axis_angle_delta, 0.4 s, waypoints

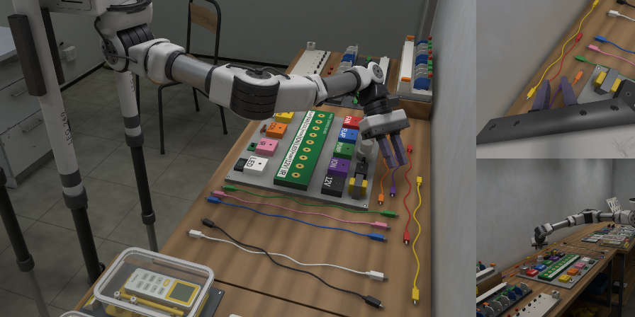R 898 59 76, 46 -55 -70, -76 -65 1, 22. Base. Camera 799 -908 677, -25 80 -55, 95 30 0

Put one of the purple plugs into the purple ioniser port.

position: 0.5 1.4 -0.6; rotation: 0.13 0.07 -0.99 27.8
